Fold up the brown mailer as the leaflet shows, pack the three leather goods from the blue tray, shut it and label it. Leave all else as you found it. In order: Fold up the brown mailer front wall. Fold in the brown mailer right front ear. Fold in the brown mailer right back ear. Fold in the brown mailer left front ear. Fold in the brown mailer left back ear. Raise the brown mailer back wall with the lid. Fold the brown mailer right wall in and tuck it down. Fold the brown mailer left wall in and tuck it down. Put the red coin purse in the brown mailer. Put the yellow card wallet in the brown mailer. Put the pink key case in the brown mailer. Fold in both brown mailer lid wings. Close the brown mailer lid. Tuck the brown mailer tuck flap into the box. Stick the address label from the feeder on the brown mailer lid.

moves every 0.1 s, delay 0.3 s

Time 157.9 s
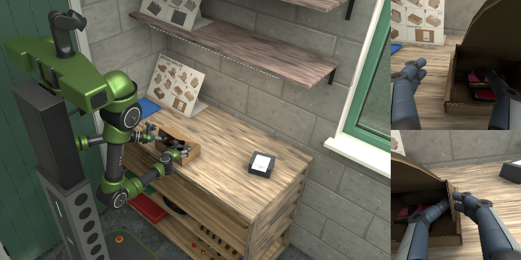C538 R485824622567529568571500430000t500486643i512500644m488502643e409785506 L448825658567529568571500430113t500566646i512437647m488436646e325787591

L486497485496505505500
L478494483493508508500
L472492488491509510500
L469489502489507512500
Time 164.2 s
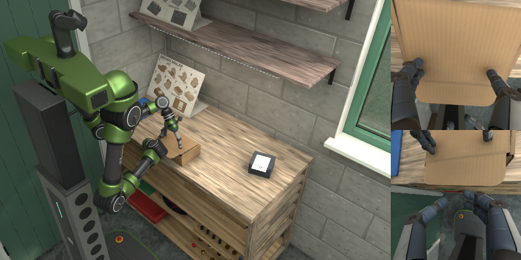C538 R443822613508582556579530446029t500476645i512522646m488523647e408783497 L463827642499600500570501428120t500569645i512432647m488432646e375784617

R503500504
R509501510
R512504513501500499500
R511507512
R507510508
R504512504
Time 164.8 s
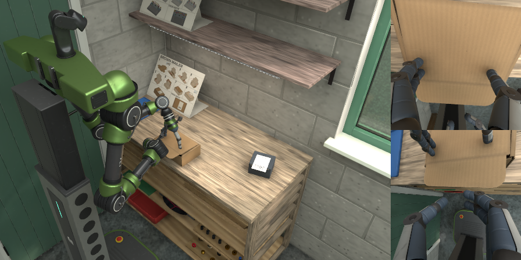C538 R444822614508582557579530446029t500476645i512522646m488523647e409783499 L463827641499600500570501428120t500569646i512432647m488432647e374784617

R501511501 L504494505
Ri500501500 L511486513500500499500
L521483524500501498500m500500499
L528489533500503496500t500501500
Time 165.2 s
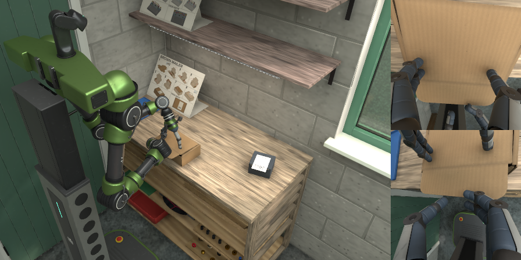C538 R447825617508582557579530446029t500476645i512522646m488522647e411785503 L463827642499600500570501428120t500569646i512432647m488432647e374784617

Ri500502501 L533497539500504495500
L535503543501504494500m500499500
L533507541501504494500
L530510538501504494500
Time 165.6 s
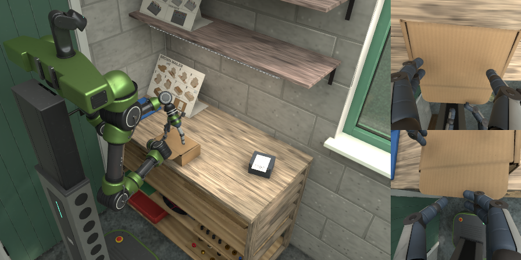C538 R447827618509582557579529446029t500476645i512522646m488523647e411785503 L469823648501600500569500427119t500568646i512432647m488433647e381780621

Ri500503501 L522517528500503495500
L512524516500502497500
L502527504
L495523496
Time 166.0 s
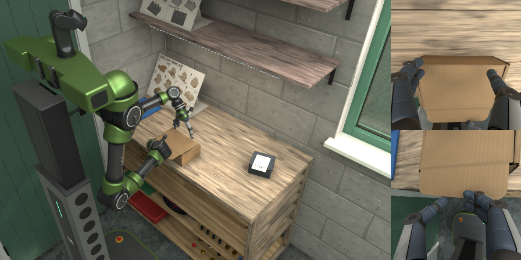C538 R447827618509582557579529446029t500476645i512522646m488523647e411785503 L481825662507600500565496424121t500570646i512432647m488432647e392772631

L493514493
L494507494
L497502497
Ri500503500
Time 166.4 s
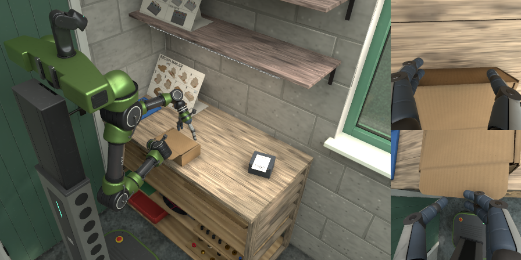C538 R447827618509582557579529446029t500476645i512522647m488523647e411785503 L484834666509600500563494423121t500570646i512432647m488432647e395769634

hold
hold
hold
hold
hold
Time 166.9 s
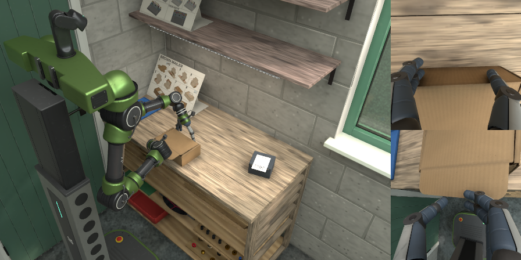C538 R447827618509582557579529446030t500476645i512523647m488523647e411785503 L483836665510600500563494423121t500570646i512432647m488432647e394770633

Ri500502501 L499498500
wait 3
R499506500505500495500
R499513499511500490500
R498517498514500487500i500501501
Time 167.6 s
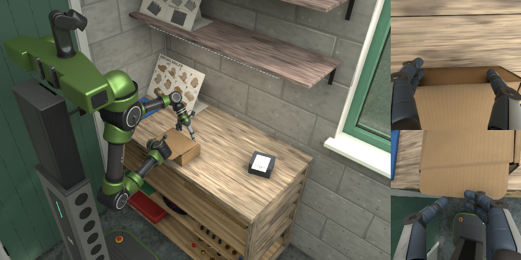C538 R447827618509582557579529446030t500476645i512524647m488523647e411785503 L483835665510600500563494423121t500570646i512432647m488432647e393770633

R498518498515500486500
R499517499515500485500
R500517500515500485500
R501517501515500485500
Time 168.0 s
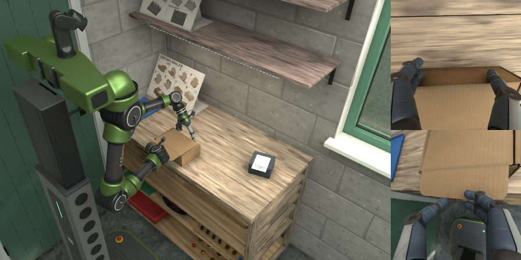C538 R447830618516575565581527449030t500476645i512524647m488523647e409783499 L483835665510600500563494423121t500570646i512432647m488432647e394770633

R502516503515500486500
R503514504515500486500i500503501 L499500500
R504511505515500486500
R505506506515500486500
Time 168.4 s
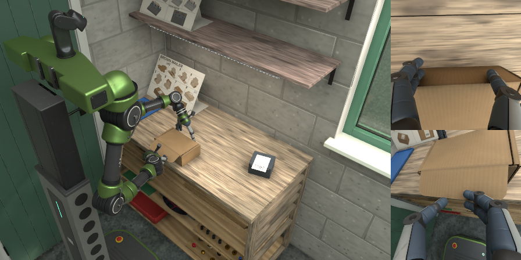C538 R448835618528558577586521453029t500476645i512522647m488523647e408781494 L483835665510600500563494423121t500570646i512432647m488432647e394770633

R506500507515500486500i500504501
R508492509513500487500i500505501
R510484511512500488500 Lt500500499
R512478513510500491500i500506502m500502501 Lm500501500
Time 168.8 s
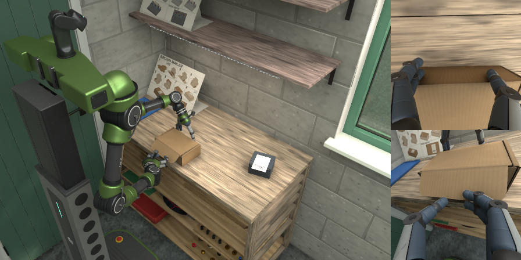C538 R449839619536538585589514456029t500476645i512521646m488522647e410782495 L483835665510600500563494423120t500569646i512432647m488432647e394770633

R513476516508500493500i500508502m500504501
R513476517505500495500i500509503
R513477516i500510503m500504501 Lt500502499m500502501
R509483511i500510504m500503501
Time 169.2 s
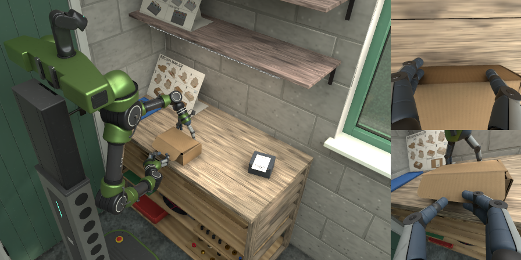C538 R452835621540521589590507457027t500476645i512519645m488520646e410783497 L484835666510599500564494424119t500568646i512432647m488431646e394770633

R505490507i500510504
R502496503501499500500 Lt500502500
R501498502
Rm500499500 Lt500501500
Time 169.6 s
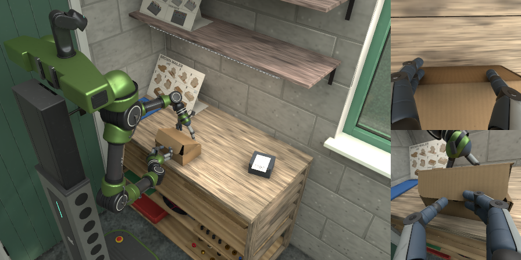C538 R456828626541515590590505457030t500476645i512521646m488524647e411784499 L483835665510600500564494423120t500569645i512432647m488432647e394770633

Ri500507501m500498499
R501497502499500501500i500506501 Lm500499500
R505494506496500504500m500498499
R509491509491500509500 L499498498501501500500
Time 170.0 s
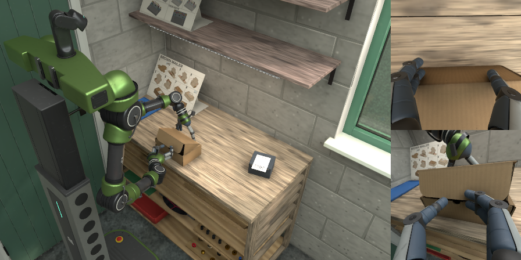C538 R456827626541515590591505458032t500476645i512524648m488525647e411784500 L483835665509600500564494424121t500570645i512432647m488433647e394770633

R511490510488499512500i500504500 L500495497505501505500
R509491508486499514500 L501491496509501509500t500500501
R506494506485500514500 L503488496513501513500
R504495504485500515500i500504501 L503487496514500514500
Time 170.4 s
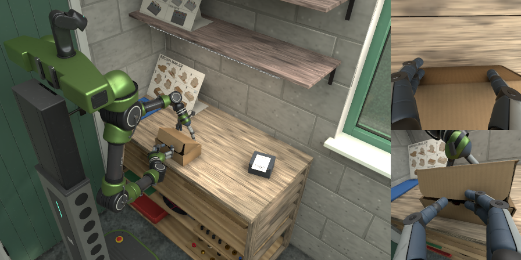C538 R457826627540520589590507458031t500476645i512525648m488523646e411784501 L483835665509600501564495424121t500570645i512432647m488432647e394770633

R503496503485500515500 L503488495514499515500
R502498502485500515500i500504501 L502488494513497514500t500500499
R501499501485500514500 L501490493512495513500
R500501501485500514500 L499491493510492512500
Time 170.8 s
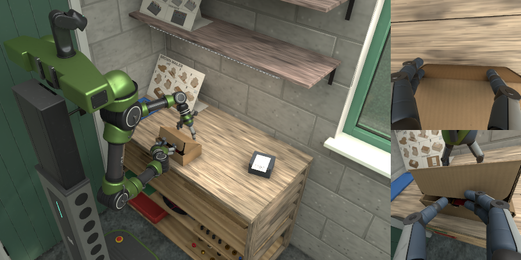C538 R460825629535541584589515456030t500476645i512524646m488523646e411785503 L484832665497599514564513424120t500569646i512432647m488432647e398768630

R500502500484500515500 L498492492508489510500t500501499
R499504499484500515500 L497493491507486509500
R498505498484500515500i500504502 L496494490506484508500
R497507497485500514500 L496495490505482507500
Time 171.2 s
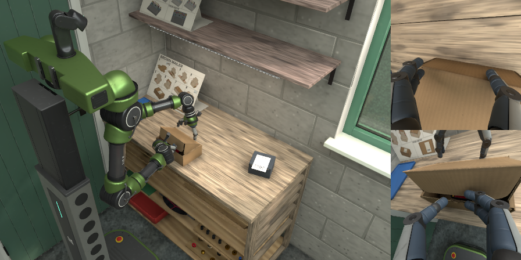C538 R460825629526560576585522453030t500476645i512523646m488523646e413786507 L484829664480594527565533431119t500568646i512432647m488432647e404764627

R498505498490500510500 L495496490503481506500
R499503499i500502501 L495497491502480504500
L494499491500481500500
R499500500499500500500 L493501492499482497500
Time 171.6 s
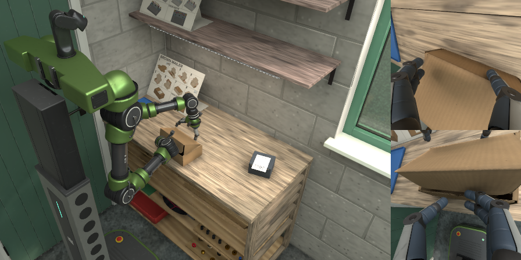C538 R459827628514576563581528448031t500476645i512524647m488523646e416788513 L483827661466589529572545447120t500569645i512432647m488432647e408762625

R499499500 L493502494498486494500
Ri500501500 L494503496497491493500
L495503498497495492500
L495503498498497493500
